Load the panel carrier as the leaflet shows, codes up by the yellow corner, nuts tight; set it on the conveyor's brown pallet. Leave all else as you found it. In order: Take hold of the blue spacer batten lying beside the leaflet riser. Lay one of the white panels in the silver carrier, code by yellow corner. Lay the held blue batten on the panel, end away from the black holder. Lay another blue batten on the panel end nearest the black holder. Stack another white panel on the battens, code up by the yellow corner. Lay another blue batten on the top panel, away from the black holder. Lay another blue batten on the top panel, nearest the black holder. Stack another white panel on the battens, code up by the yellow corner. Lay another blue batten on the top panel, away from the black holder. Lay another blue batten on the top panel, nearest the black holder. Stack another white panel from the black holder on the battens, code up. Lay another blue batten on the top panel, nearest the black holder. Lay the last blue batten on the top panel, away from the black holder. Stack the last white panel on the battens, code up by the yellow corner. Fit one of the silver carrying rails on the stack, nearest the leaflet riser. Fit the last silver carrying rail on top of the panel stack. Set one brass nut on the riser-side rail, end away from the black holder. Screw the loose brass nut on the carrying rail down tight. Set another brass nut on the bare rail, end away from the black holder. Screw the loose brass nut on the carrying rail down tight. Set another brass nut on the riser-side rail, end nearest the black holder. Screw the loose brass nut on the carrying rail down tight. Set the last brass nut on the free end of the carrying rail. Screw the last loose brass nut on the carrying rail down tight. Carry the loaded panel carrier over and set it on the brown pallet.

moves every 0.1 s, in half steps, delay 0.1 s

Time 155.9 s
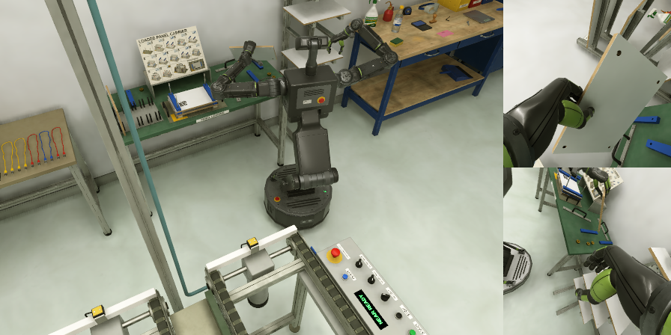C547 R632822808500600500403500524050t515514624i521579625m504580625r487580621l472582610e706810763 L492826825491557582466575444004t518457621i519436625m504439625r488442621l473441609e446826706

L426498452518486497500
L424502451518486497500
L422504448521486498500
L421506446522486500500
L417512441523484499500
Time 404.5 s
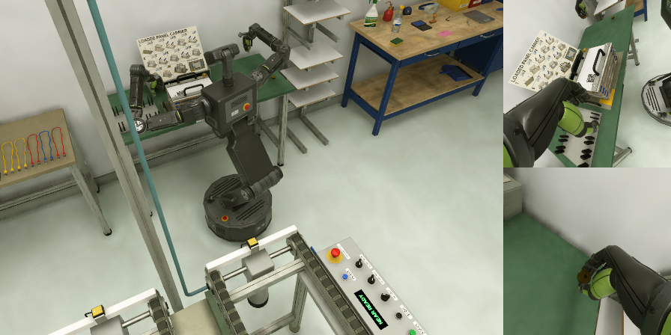C547 R485852873500600499458501591021t515527624i521565626m504562625r487557622l473559610e543815791 L357823704500600500460500408050t515485624i521421625m504421625r487420621l472419610e341828627

B485541500
B483548500
B481553500
B479557500
B478561500
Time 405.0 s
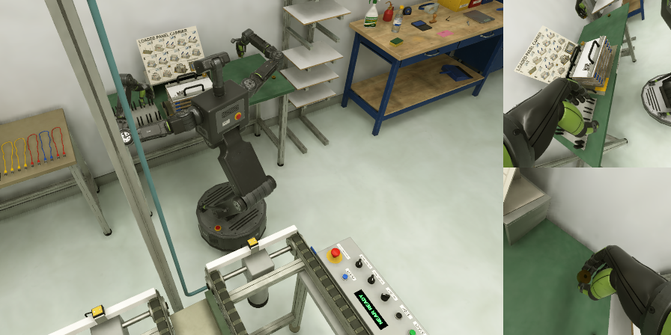C547 R472851849500600500458500591021t515527624i521565626m504562625r487557622l473559610e530815766 L344823680500600500460500408050t515485624i521421625m504421625r487420621l472419610e327828603

B477564500
B476566500
B476566500
B476566500
B477564499
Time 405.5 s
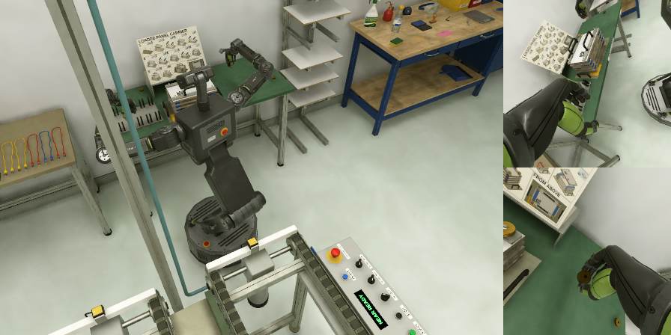C547 R453851815500600500458500591021t515527624i521565626m504562625r487557622l473559610e511815733 L326823647500600500460500408050t515485624i521421625m504421625r487420621l472419610e309828570

R501498497 B478561499
B479558500
B481553500
Rt503513497m499497499 B482548500
B484542500
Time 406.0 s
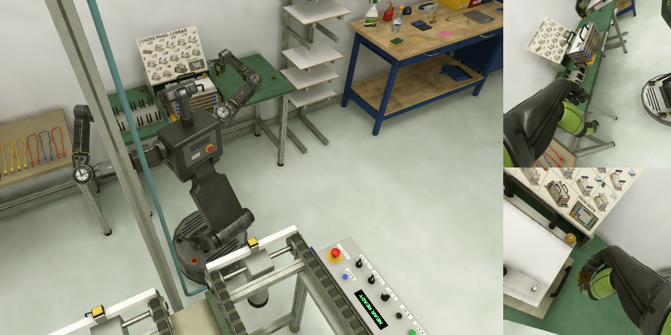C547 R437851785500600500458500591021t515527624i521565626m504562625r487557622l473559610e496815704 L309824617500600500460500408050t515485624i521421625m504421625r487420621l472419610e293828542

B487537500
B490529500
B492521500
Rt500512497i500490497m501498500 B495513500
hold
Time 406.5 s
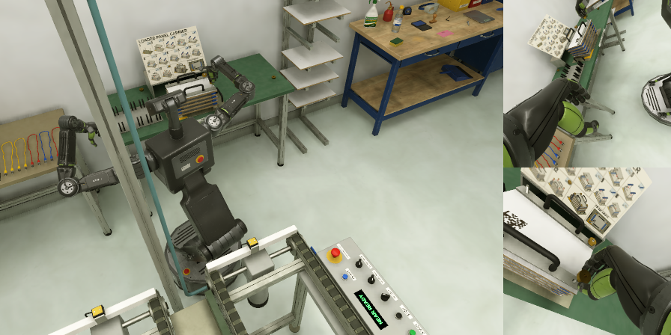C547 R429851770500600500458500591021t516528624i521565626m503562625r487557622l473559610e489815691 L301824601500600500460500408050t515485624i521421625m504421625r487420621l472419610e286828528

hold
hold
hold
hold
hold
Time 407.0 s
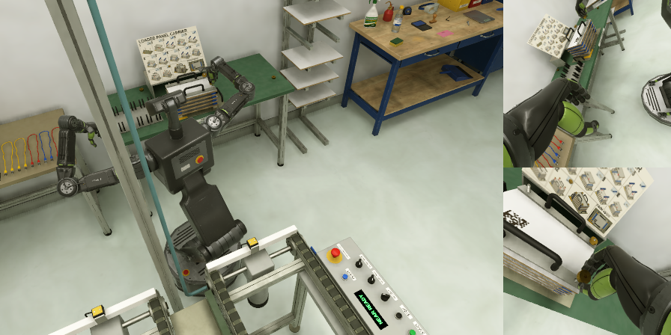C547 R429852770500600500458500591021t515528624i522565626m504562626r487557622l473559610e489815691 L301823602500600500460500408050t515485624i521421625m504421625r487420621l472419610e286828528

R500498494
R502502495
R503504497
R503504497
R500504496
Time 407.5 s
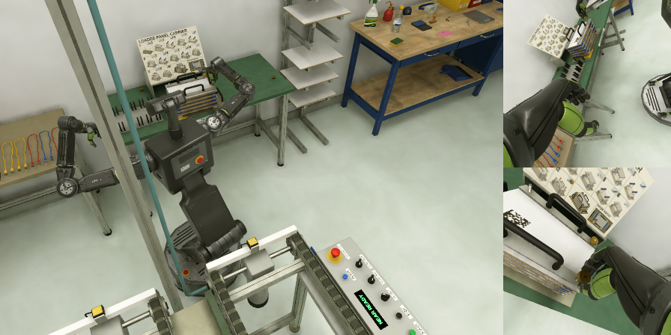C547 R429852770500600500458500591021t515528624i522565626m504562626r487557622l473559610e489815691 L301823602500600500460500408050t515485624i521421625m504421625r487420621l472419610e286828528

R500504496
R499502498
R498498501
R496498500
R496498495
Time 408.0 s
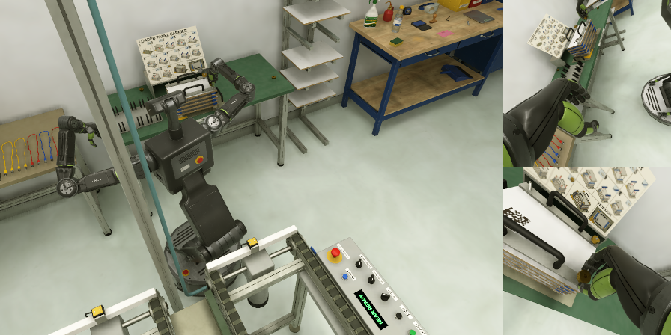C547 R429854770500600500458500591021t515528624i522565626m504562626r487557622l473559610e489815691 L301823602500600500460500408050t515485624i521421625m504421625r487420621l472419610e286828528

R501498491
R504498490
R508498494
R508498499
R505498502
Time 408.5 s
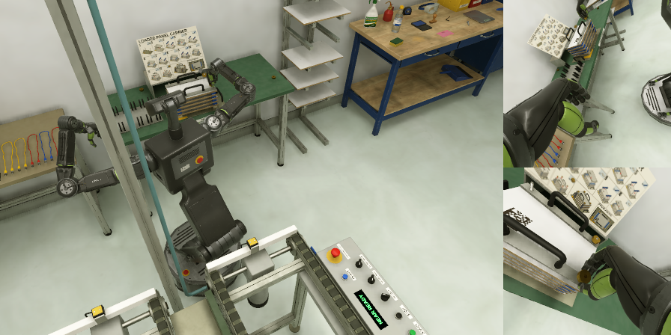C547 R430854769500600500458500591021t515528624i522565626m504562626r487557622l473559610e490816690 L301823602500600500460500408050t515485624i521421625m504421625r487420621l472419610e286828528

R502500506
R497500503
R494500500
R497500497
R500502496t503512497
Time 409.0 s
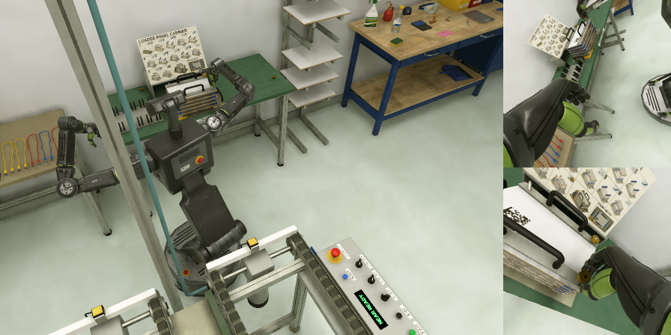C547 R429854770500600500458500591021t515527624i522564626m504562625r487557622l473559610e489816691 L301823602500600500460500408050t515485624i521421625m504421625r487420621l472419610e286828528

hold
hold
R500492494
R500486494
R498486496
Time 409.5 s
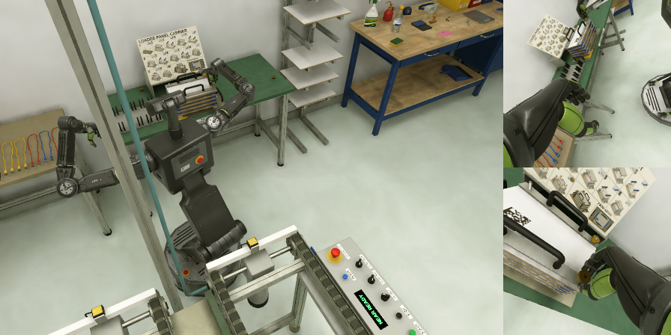C547 R429853769500600500458500591021t516527624i522565626m504562625r487557622l473559610e489816690 L301824602500600500460500408050t515485624i521421625m504421625r487420621l472419610e286828528

R499490498500500500500
hold
hold
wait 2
R502498499
R503500501498500501500
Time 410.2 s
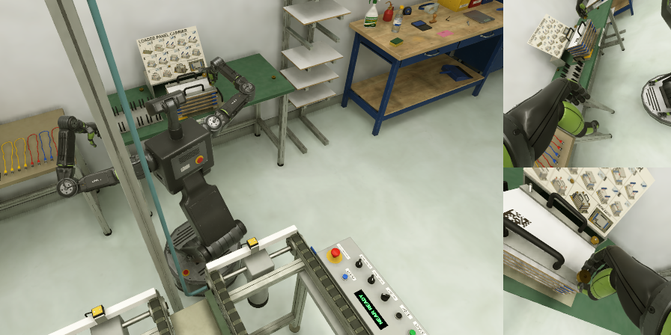C547 R429852769500600499458501591021t516527624i522565626m504562625r487557622l473559610e489815691 L301823602500600500460500408050t515485624i521421625m504421625r487420621l472419610e286828528

R503500501
R503498501t500512497m500497498
R502498499501500502500
hold
hold
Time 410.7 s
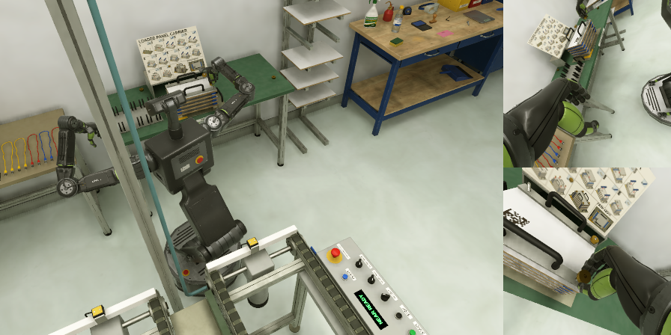C547 R430853770499600499458501591021t515527624i522565626m504562625r487557622l473559610e489815691 L301823602500600500460500408050t515485624i521421625m504421625r487420621l472419610e286828528

R501496497
hold
R501500497498500501500
R499504498496500502500
R498504494
R497500493
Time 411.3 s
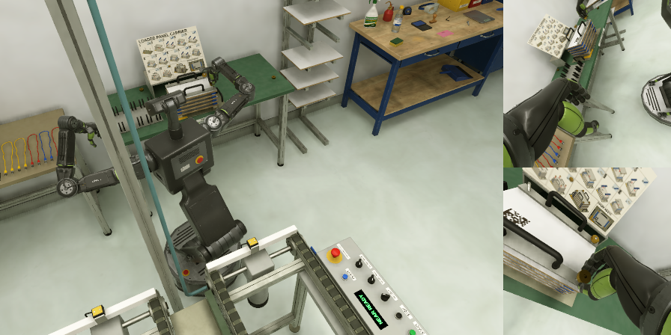C547 R429854770498600497458502591021t515527624i522565626m504562625r487557622l473559610e489815691 L301823602500600500460500408050t515485624i521421625m504421625r487420621l472419610e286828528

R501498493
R506500493
R507500497
R507500501
R503500503
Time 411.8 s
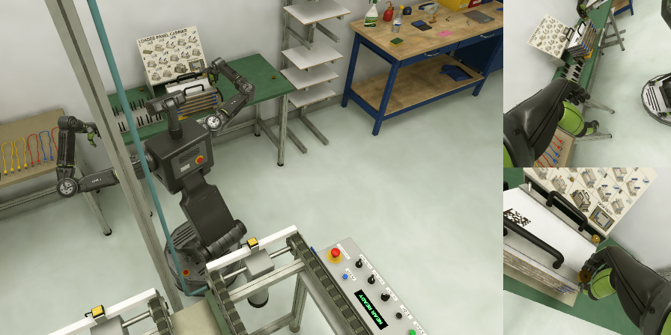C547 R430854770498600497458502591021t515528624i522565626m504562625r487557622l473559610e489816691 L301824602500600500460500408050t515485624i521421625m504421625r487420621l472419610e286828528

R500500504
R496500502
R494500496
R494500492
R499498492t502512497
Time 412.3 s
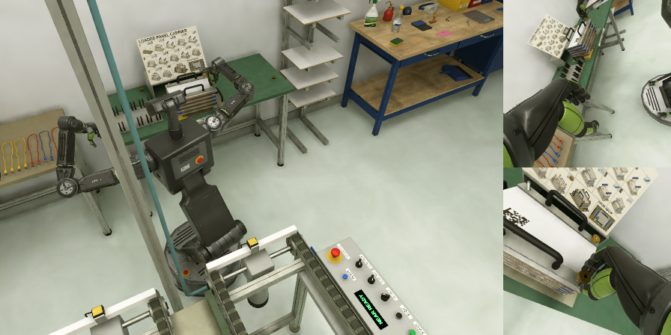C547 R429855770499600497458502591021t514527624i522565626m504562625r487557622l473559610e488816691 L301823602500600500460500408050t515485624i521421625m504421625r487420621l472419610e286828528

R502496495
R503498497
R503498497
hold
hold
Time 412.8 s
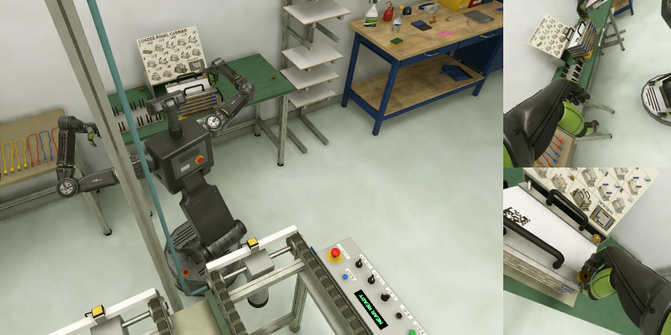C547 R429855770498600497458502591021t515528624i522565626m504562625r487557622l473559610e489816691 L301823602500600500460500408050t515485624i521421625m504421625r487420621l472419610e286828528

R501502497
R501506497
R501508497
R501508497
R501508497
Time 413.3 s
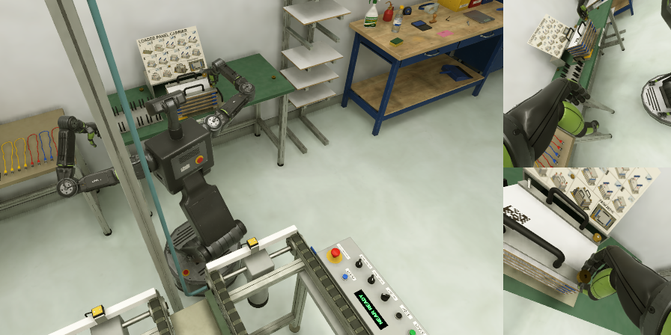C547 R430857770498600497458502591021t515528624i522565626m504562625r487557622l473559610e489816691 L301823602500600500460500408050t515485624i521421625m504421625r487420621l472419610e286828528

R499506498
R500502496
hold
hold
R500500496t502509498i499492498m500498500
Rt501503499i500497499m500499500
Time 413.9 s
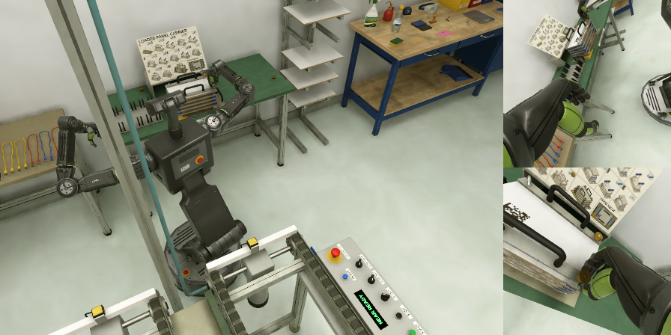C547 R430858770498600497458502591022t515527624i522566626m504562625r487557622l473559610e489817691 L301823602500600500460500408050t515485624i521421625m504421625r487420621l472419610e286828528

Rt500499500i500501500m500501500r500501500l500501500
Rt500497500i500503500m500503500r500504500l500504500
Rt500495500i500505500m500505500r500506500l500506500
Rt500489500i500511500m500514500r500519500l498517500
Rt500492500i499509499m500512500l500515500
Rm500508500r500511500l501511499
Rt500499500i499501500m500502500r500504500l501504499
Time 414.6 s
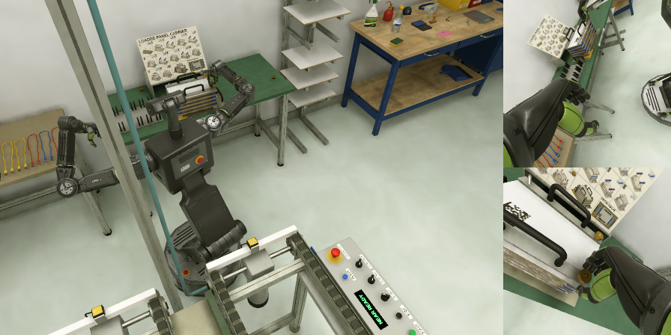C547 R430859770498600497458502591044t515517624i521577625m504576625r487575622l472576610e489817691 L301823602500600500460500408050t515485624i521421625m504421625r487420621l472419610e286828528

hold
R499496498i500499500
R499492498504500498500i500499500
R497488499507500497500
R493490509
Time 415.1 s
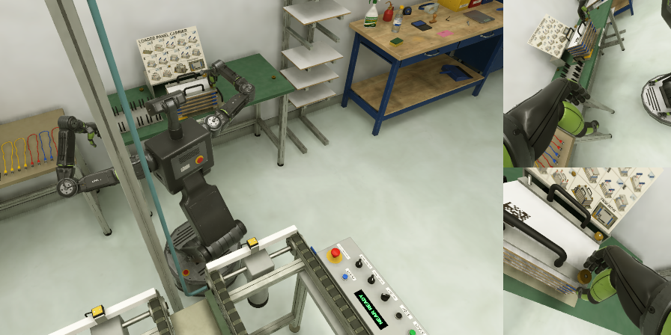C547 R429858770499600499458501591045t515517624i521576625m504577625r487577622l473579609e489817691 L301823602500600500460500408050t515485624i521421625m504421625r487420621l472419610e286828528

R489496522502500499500
R481498517
R476498505
R474498506t502506500
R477498514t503509500
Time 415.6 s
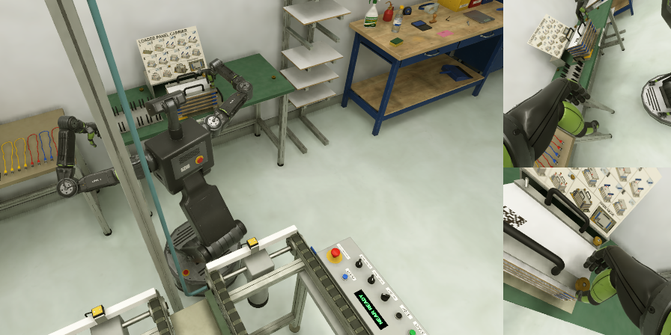C547 R426857773500600500458500591051t513510624i521576625m504577625r487577622l473579609e484815694 L301823602500600500460500408050t515485624i521421625m504421625r487420621l472419610e286828528

R485498521t502512500e477486512
R496498528t500514499
R509498527t497515499
R522500521t494511498
R531500511t493505499
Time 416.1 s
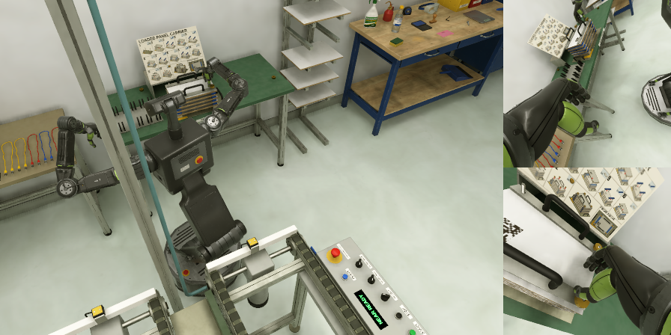C547 R422857779500600500458500591039t520522624i521576625m504577625r487577622l473579609e479813696 L301824602500600500460500408050t515485624i521421625m504421625r487420621l472419610e286828528

R533500502t494500500
R528500490t496496500
R521500483t497493501
R512498476t499491501
R501498471t501490502
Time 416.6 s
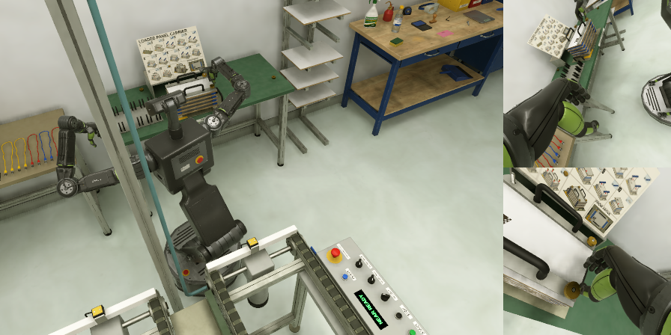C547 R430857779500600500458500591035t511527623i521576625m504577625r487577622l473579609e484815694 L301823602500600500460500408050t515485624i521421625m504421625r487420621l472419610e286828528

R490498472t503489502
R483496475t504490501
R474496485t507494501
R469496493t508498500
R471496503t506502500
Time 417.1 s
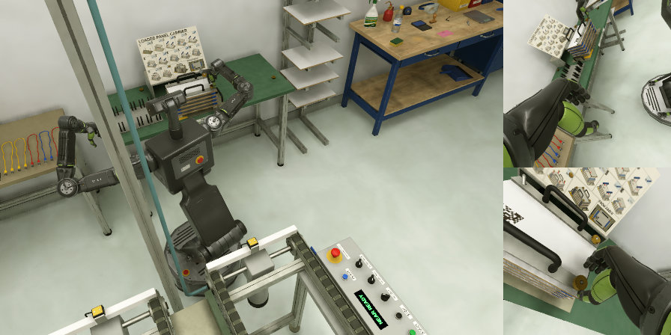C547 R427858774500600500458500591051t513510625i521576625m504577625r487577622l473579609e485815693 L301823602500600500460500408050t515485624i521421625m504421625r487420621l472419610e286828528

R477496514t505506500
R485496521t503509500
R495496524t501511500
R507498523t497513499
R519498520t494512499
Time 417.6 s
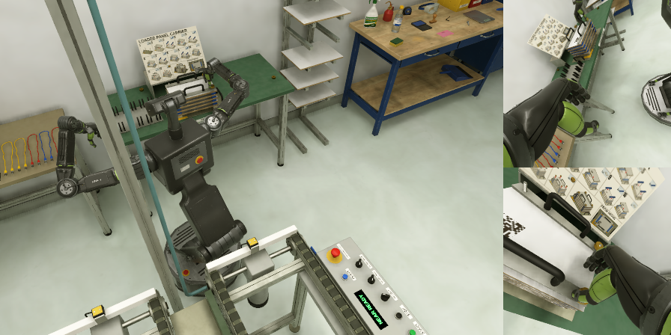C547 R422857778500600500458500591049t523512625i521576625m504577625r487577622l473579609e480814696 L301824601500600500460500408050t515485624i521421625m504421625r487420621l472419610e286828528

R529498514t492509499
R535500505t490503500
R534502493t490498500
R525502483t491493501
R515500474t494489501
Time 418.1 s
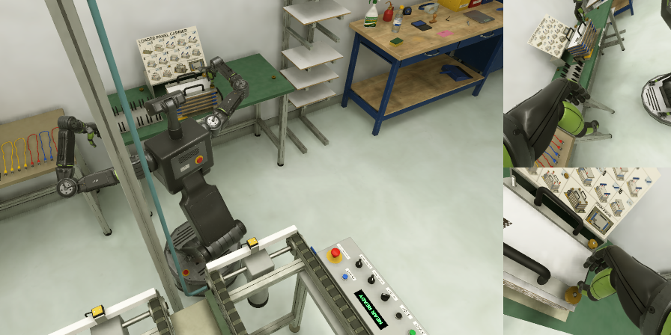C547 R428857780500600500458500591032t514529623i521576625m504577625r487577622l473579609e483815695 L301823602500600500460500408050t515485624i521421625m504421625r487420621l472419610e286828528

R504498472t498487502
R493498473t501487501
R482496477t504492501
R477496486t505495500
R474498494t506499500
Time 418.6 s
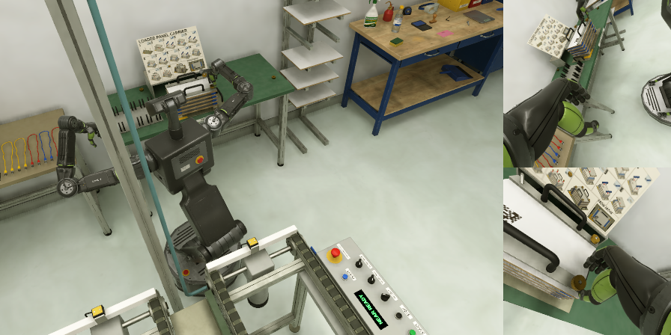C547 R428858774500600500458500591049t510512624i521576625m504577625r487577622l473579609e486816693 L301823602500600500460500408050t515485624i521421625m504421625r487420621l472419610e286828528

R476498504t506503500
R479498513t506506501e479486511
R487496521t505510501
R495496526t502512500
R507498527t499515499
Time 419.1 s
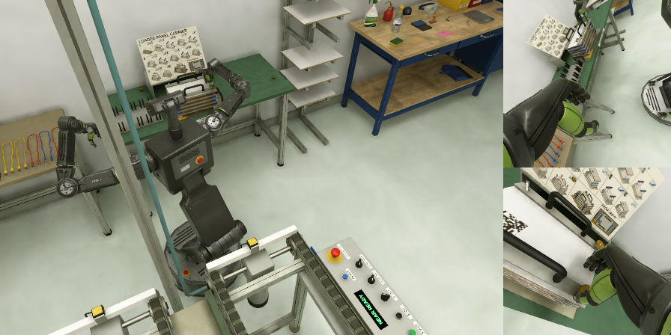C547 R423858776500600500458500591053t520508625i521576625m504577625r487577622l473579609e480813696 L301823601500600500460500408050t515485624i521421625m504421625r487420621l472419610e286828528

R520500522502500499500t495513499
R531500513t493509499
R536500503t491503500
R534500493t491498500
R528502484t492493501
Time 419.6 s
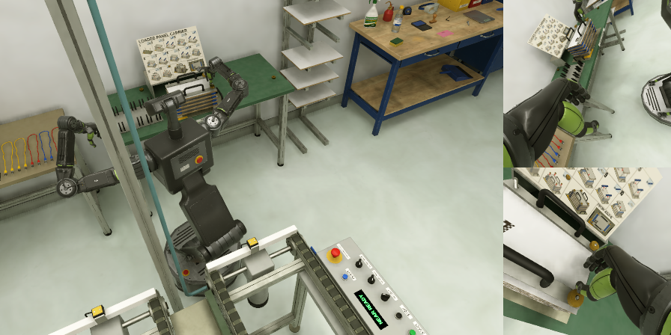C547 R427857780500600500458499591033t518529623i521576625m504577625r487577622l473579609e482814695 L301824602500600500460500408050t515485624i521421625m504421625r487420621l472419610e286828528

R518502475t495489501
R507500471t498487502
R495500472t501486501
R484498476t504489501
R475496487t506492501
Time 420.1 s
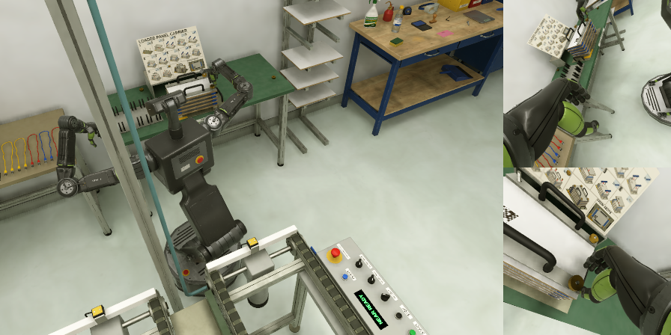C547 R429858775500600500458500591044t508517624i521576625m504577625r487577622l473579609e486815692 L302823602500600500460500408050t515485624i521421625m504421625r487420621l472419610e286828528

R472496494t507497501
R476496504t506502500
R479496513t506506500
R489498522t503508500
R498498522t500510500
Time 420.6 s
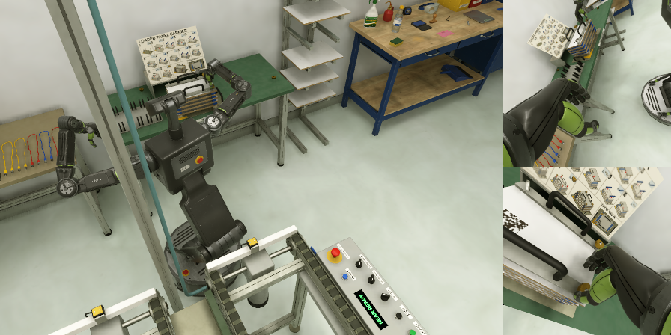C547 R423858775500600500458500591054t518508625i521576625m504577625r487577622l473579609e482814695 L301823601500600500460500408050t515485624i521421625m504421625r487420621l472419610e286828528

R502498516t498512499
Rt495512499
Rt493509499
Rt493506499
Rt493503500
